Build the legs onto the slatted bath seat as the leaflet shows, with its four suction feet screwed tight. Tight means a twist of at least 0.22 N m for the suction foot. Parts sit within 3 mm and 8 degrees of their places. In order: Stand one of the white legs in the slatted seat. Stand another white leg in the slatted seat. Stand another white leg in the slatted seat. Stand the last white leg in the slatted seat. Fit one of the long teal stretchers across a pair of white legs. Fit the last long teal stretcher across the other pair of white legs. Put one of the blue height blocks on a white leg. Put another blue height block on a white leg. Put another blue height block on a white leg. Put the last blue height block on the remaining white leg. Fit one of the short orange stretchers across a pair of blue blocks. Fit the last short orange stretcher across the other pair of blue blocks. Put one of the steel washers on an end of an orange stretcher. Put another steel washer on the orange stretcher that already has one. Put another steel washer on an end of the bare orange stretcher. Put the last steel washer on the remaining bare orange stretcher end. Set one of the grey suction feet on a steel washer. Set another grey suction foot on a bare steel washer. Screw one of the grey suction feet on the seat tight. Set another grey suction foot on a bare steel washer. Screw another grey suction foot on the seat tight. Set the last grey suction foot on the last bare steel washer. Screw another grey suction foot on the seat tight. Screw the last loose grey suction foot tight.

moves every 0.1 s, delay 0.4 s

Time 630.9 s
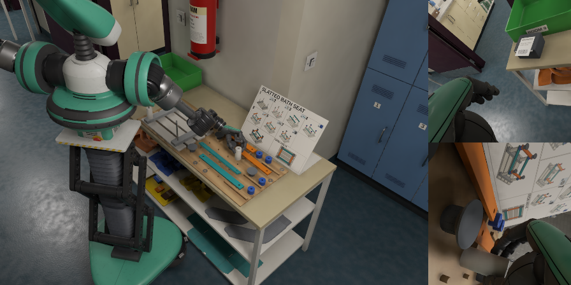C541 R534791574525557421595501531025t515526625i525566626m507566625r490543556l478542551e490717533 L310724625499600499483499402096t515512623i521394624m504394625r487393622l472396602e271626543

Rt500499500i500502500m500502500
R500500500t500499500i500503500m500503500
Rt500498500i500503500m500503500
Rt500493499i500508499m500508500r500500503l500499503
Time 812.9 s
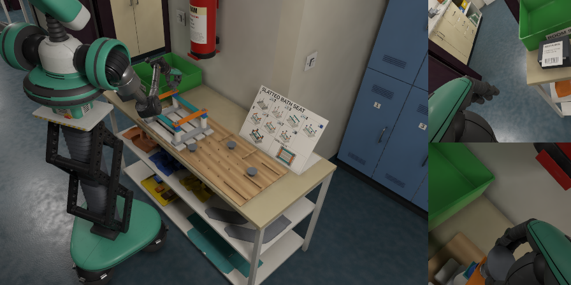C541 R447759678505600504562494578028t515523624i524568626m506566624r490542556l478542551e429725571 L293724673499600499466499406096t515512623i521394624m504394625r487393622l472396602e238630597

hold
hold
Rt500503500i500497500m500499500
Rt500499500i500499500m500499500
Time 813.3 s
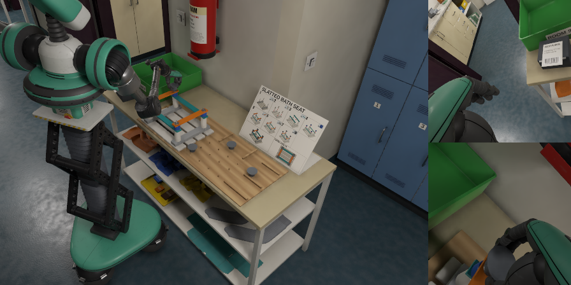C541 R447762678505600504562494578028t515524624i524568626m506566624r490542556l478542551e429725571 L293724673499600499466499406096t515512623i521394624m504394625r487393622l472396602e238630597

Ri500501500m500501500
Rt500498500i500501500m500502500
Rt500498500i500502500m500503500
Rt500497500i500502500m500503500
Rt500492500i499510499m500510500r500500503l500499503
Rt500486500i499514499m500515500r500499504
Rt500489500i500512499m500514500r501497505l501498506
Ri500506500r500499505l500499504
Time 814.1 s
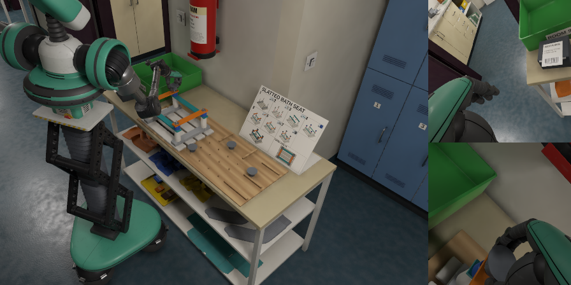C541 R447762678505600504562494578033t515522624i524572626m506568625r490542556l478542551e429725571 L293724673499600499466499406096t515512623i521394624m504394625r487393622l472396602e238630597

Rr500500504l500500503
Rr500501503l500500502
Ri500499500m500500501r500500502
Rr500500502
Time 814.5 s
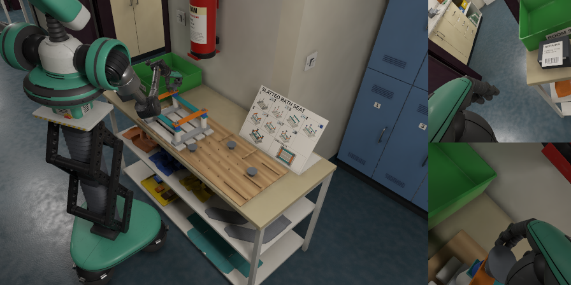C541 R447762678505600504562494578061t515509624i523586625m507584625r490540562l478540556e429725571 L293724673499600499466499406096t515512623i521394624m504394625r487393622l472396602e238630597

R502494498l501500501
R504484496r500500501
R513481487499500501500
R526487474
R537496463l500499501
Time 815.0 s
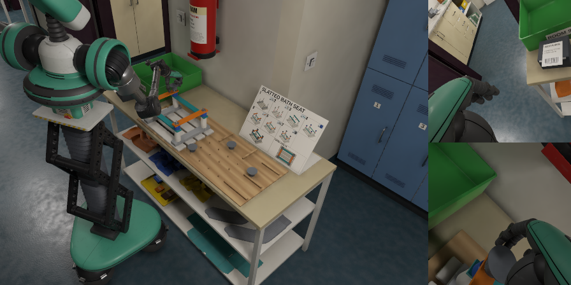C541 R447762677505600504562494578062t515508624i523585625m507585625r490540565l478540558e429725571 L293724673499600499466499406096t515512623i521394624m504394625r487393622l472396602e238630597

R541501459
R542503458499499501500
R542504458e523494460
R541503459499499501500e521492461
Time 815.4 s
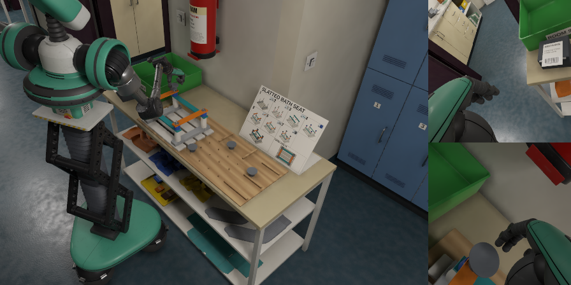C541 R452757672504600504562495578062t515508624i523585625m507585626r490540566l479540559e432726567 L293724673499600499466499406096t515512623i521394624m504394625r487393622l472396602e238630597

R541503459
R541503459
R542503458
R541503458499499501500
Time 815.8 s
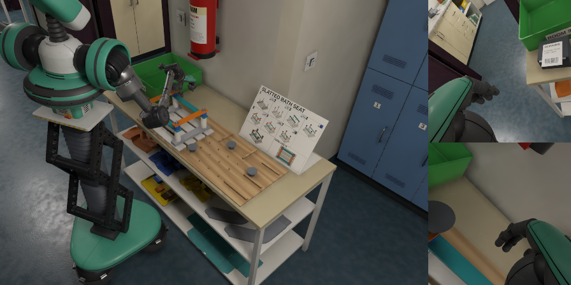C541 R470758653504600503561495579062t515508624i523585625m507585626r490540566l479539560e443724547 L293724673499600499466499406096t515512623i521394624m504394625r487393622l472396602e238630597

R541503458
R541503459
R541503459
R541503458499499501500
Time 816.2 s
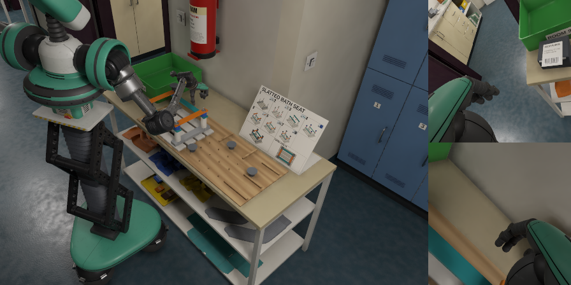C541 R485759638503600503561496579062t515508624i523585625m507585626r490540566l479539560e447721535 L293724673499600499466499406096t515512623i521394624m504394625r487393622l472396602e238630597

R541503458
R541504459
R541506459499500500500
R538514462
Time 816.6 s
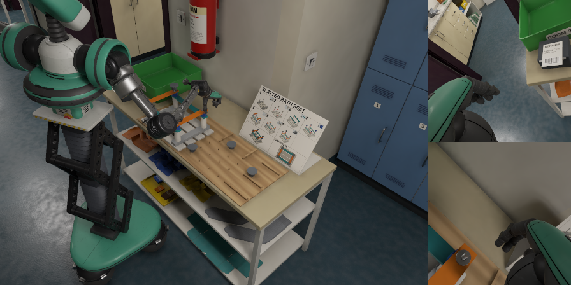C541 R503760619502600502560497580062t515508624i523585625m507585626r490540566l479539560e451713521 L293724673499600499466499406096t515512623i521394624m504394625r487393622l472396602e238630597

R532527467
R523541476499499500500
R513550487
R505549495500500500500
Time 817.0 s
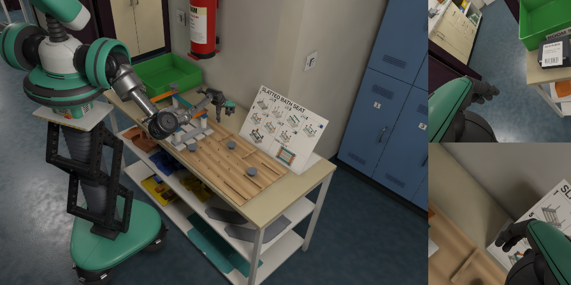C541 R520762602501600501559499581062t515508624i523585625m507585626r490540566l479539560e453708515 L293724673499600499466499406096t515512623i521394624m504394625r487393622l472396602e238630597

R500541499
R498526501
R499511501
hold
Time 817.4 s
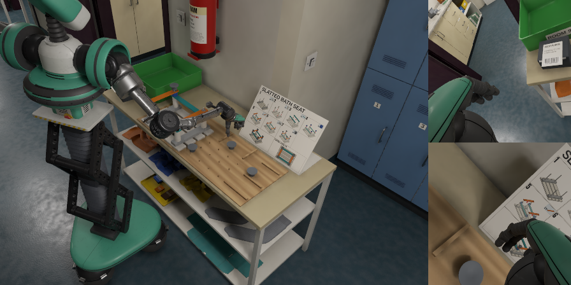C541 R528777593501600500558500581062t515508624i523585625m507585626r490540566l479539560e454709518 L293724673499600500466499406096t515512623i521394624m504394625r487393622l472396602e238630597

hold
hold
R498507502
R497514503
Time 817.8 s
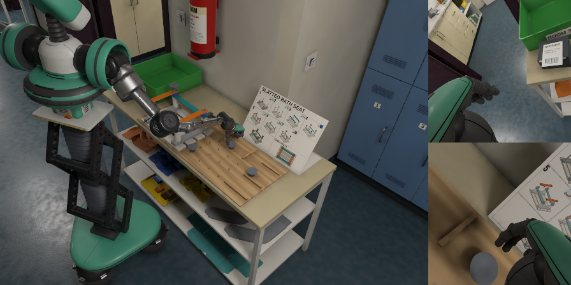C541 R528789593501600500559499581062t515508624i523585625m507585626r490540566l479539560e453713523 L293724673499600499466499406096t515512623i521394624m504394625r487393622l472396602e238630597

R498520503
R499521502
R499519501
R500513500
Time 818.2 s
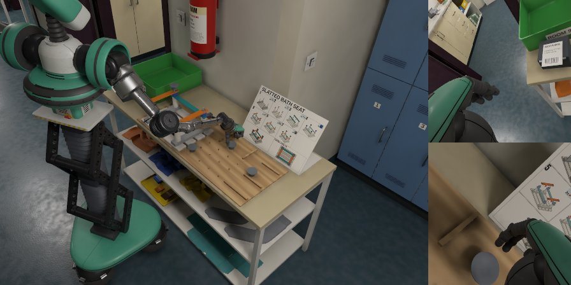C541 R527791594501600500559499581062t515508624i523585625m507585626r490540566l479539560e452714525 L293724673499600499466499406096t515512623i521394624m504394625r487393622l472396602e238630597

R501506500500500500500
hold
hold
Rt500504501i500497500m500497500
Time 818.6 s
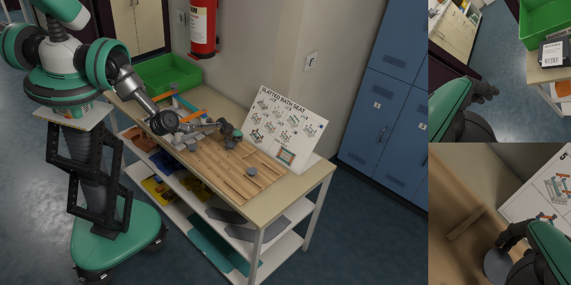C541 R527798594501600500559499581062t515508624i523585625m507585626r490540566l479539560e452715529 L293724673499600499466499406096t515512623i521394624m504394625r487393622l472396602e238630597

Rt500510501i500492500m500491500
Rt500512500i500488500m500488500
Rt500511500i500488500m500487500
Rt500510500i500488500m500487500
Rt500510500i500490500m500494500
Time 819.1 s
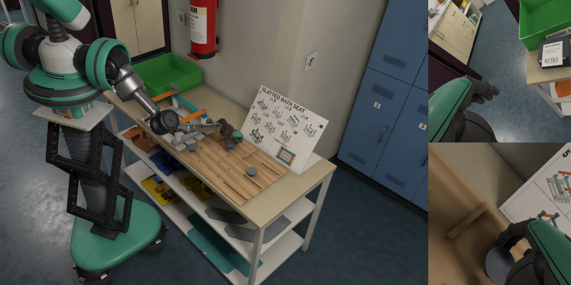C541 R527799594501600500559500581061t515509624i523585625m507584626r490540566l479539560e452716530 L293724673499600499466499406096t515512623i521394624m504394625r487393622l472396602e238630597

Rt500498500i501500500m500494500
Rt501503499i500497499m500499499l500500499
Rt502508498i499495498m500497498r500500497l501500498
Ri499496499m500500499l501500497
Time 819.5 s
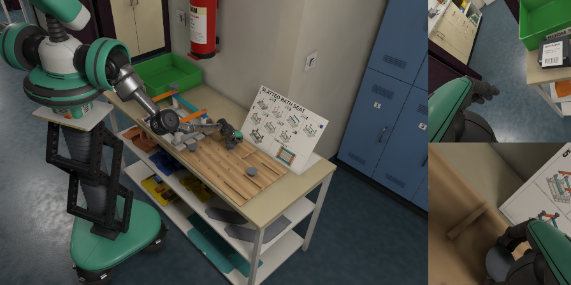C541 R527799594501600500559500581033t515522625i523571626m507569626r490540566l479539560e452716530 L293724673499600499466499406096t515512623i521394624m504394625r487393622l472396602e238630597

R500498500t501507499i499496500m500498500r500500497
R500490500r500500497l500500497
R500482500t500505499i499494499m500497499r500500497
R500475500r500500497l500501498
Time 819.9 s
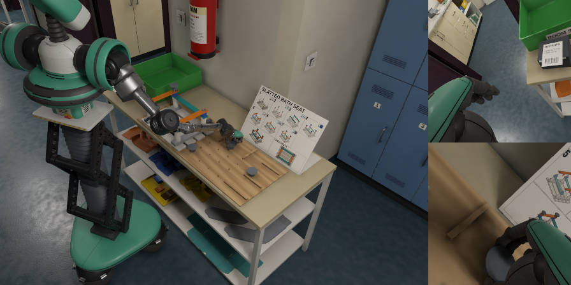C541 R527799594501600500559500581030t515522624i524569625m507565625r490540565l479539559e452716530 L293724673499600499466499406096t515512623i521394624m504394625r487393622l472396602e238630597

R500474500
R500482500
Ri500496499r500501499l500501499
hold
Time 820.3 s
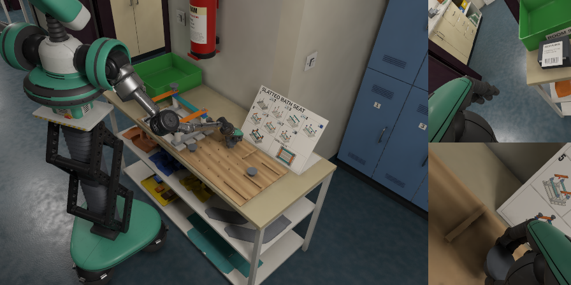C541 R527795594501600500559500581029t515523624i524569626m507565625r490540561l479539555e452714526 L293724673499600499466499406096t515512623i521394624m504394625r487393622l472396602e238630597

hold
hold
R500488500
R500475500
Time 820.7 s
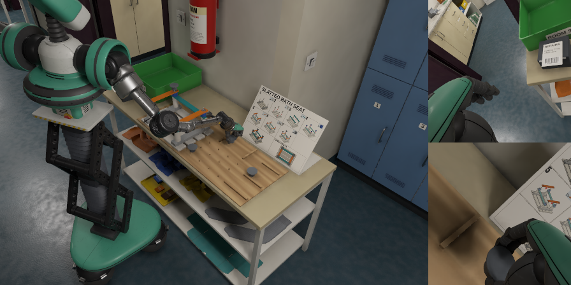C541 R527789594501600500559500581028t515523624i524569625m507565625r490541559l479540554e453713524 L293724673499600499466499406096t515512623i521394624m504394625r487393622l472396602e238630597

R500460500
R496452502r499501499
R486451507t501507499i499495499l500501499
R474457512t501508499r500501498
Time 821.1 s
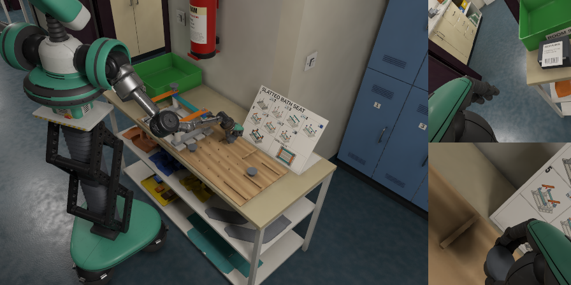C541 R527788594500600500559500581028t515523624i524569625m507565625r490541559l479540553e453712523 L293724673499600499466499406096t515512623i521394624m504394625r487393622l472396602e238630597

R462471518r500501498l500501498
R453483522501500500500
R448493523m500497499
R448495523i499494499r500501499
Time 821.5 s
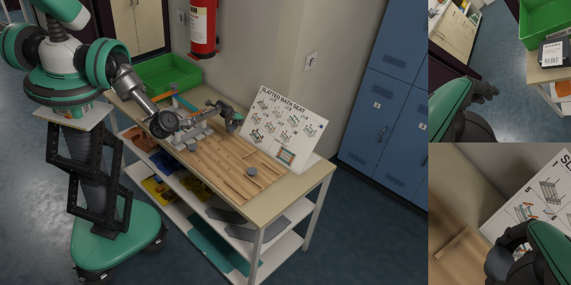C541 R523768596501600500559499581028t515524624i524569625m507565625r490542558l478541553e453707514 L293724673499600499466499406096t515512623i521394624m504394625r487393622l472396602e238630597

R448497523500501501500
R449496524
R449497524
R449496524501500500500
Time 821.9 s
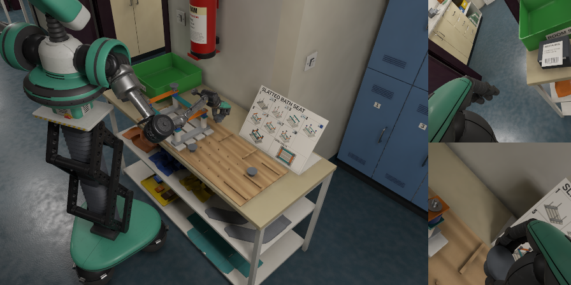C541 R505761604502600501559498581028t515524624i524569625m507565625r490543557l478542551e447711511 L293724673499600499466499406096t515512623i521394624m504394625r487393622l472396602e238630597

R448497523
R448496524501500500500
R448496524
R448496523
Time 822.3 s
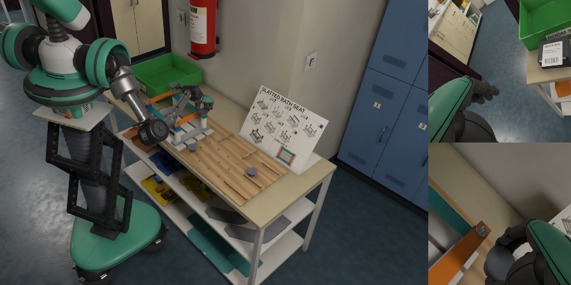C541 R484760614501600501560498580028t515524624i524569625m507565625r490543556l478542551e441717514 L293724673499600499466499406096t515512623i521394624m504394625r487393622l472396602e238630597

R448497523501500500500
R448497523
R448496523
R448496523500501500500
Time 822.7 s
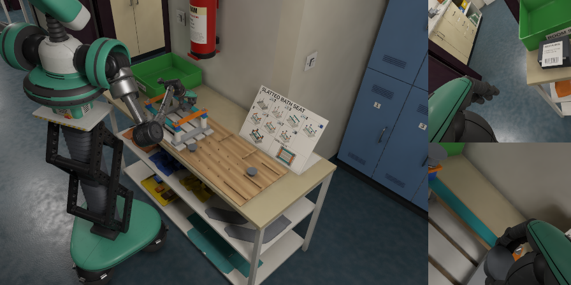C541 R463758624501600503560497580028t515524624i524569625m507565625r490543556l478542551e434723521 L293724673499600499466499406096t515512623i521394624m504394625r487393622l472396602e238630597

R448496523
R448497523501500500500
R449496523501500500500e481507528
R452498522e493504529
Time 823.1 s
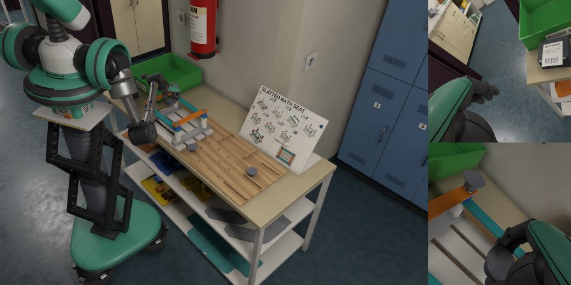C541 R445757632502600504560496580028t515524624i524569625m507565625r490543556l478542551e428728528 L293724673499600499466499406096t515512623i521394624m504394625r487393622l472396602e238630597

R463503517e500501523
R477509510e503500514
R489507504501500501500e503500505
R497503501e503500501
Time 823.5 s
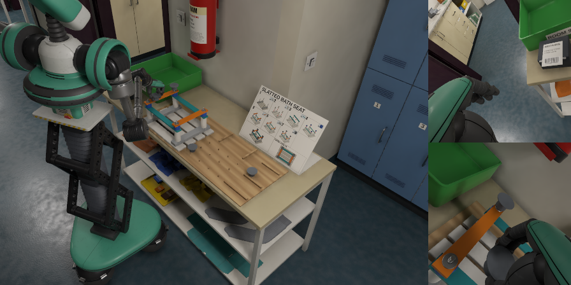C541 R424756642502600504561495579028t515524624i524569625m507565625r490543556l478542551e419732539 L293724673499600499466499406096t515512623i521394624m504394625r487393622l472396602e238630597

hold
R500499500500500500500
R500500500
hold
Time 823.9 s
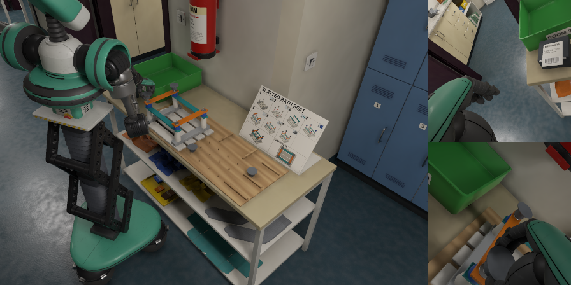C541 R412758648502600505562495579028t515524624i524569625m507565625r490543556l478542551e420733546 L293724673499600499466499406096t515512623i521394624m504394625r487393622l472396602e238630597

R501501500500500498500
R501501500501500496500
R501502500501500496500
R501502500501501497500
